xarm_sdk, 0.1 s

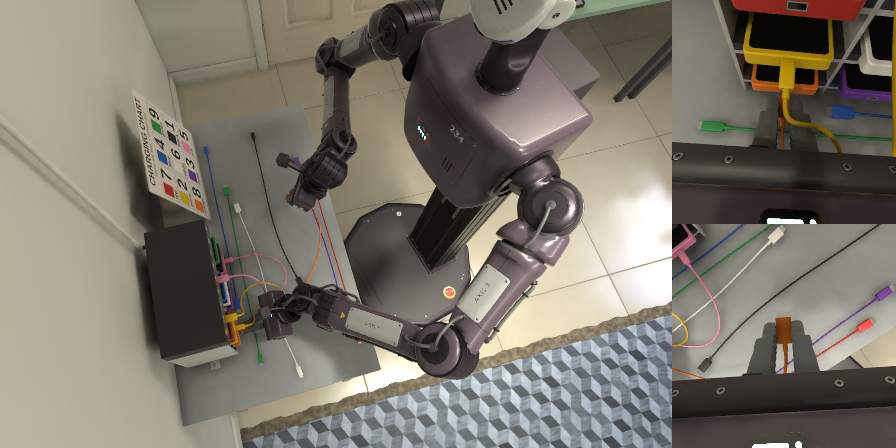R 385 -159 171, 31 -30 -91, -69 -73 1, 14. L 627 58 46, 74 -18 -64, -23 -97 0, 10. Base. Camera 566 312 1255, -21 -30 -93, -88 48 4
right.set_servo_cartesian([385.0, -159.1, 171.4, 179.6, -25.1, -43.2])
right.set_gripper_position(109)
left.set_servo_cartesian([627.0, 58.4, 46.2, -180.0, -49.9, -13.4])
left.set_gripper_position(79)
base.move(0.0, 0.0, 0.0)

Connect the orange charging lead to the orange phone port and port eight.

right.set_servo_cartesian([384.5, -159.2, 171.4, 179.6, -25.1, -43.2])
right.set_gripper_position(0)
left.set_servo_cartesian([634.4, 56.3, 47.6, -180.1, -49.9, -13.3])
left.set_gripper_position(1)
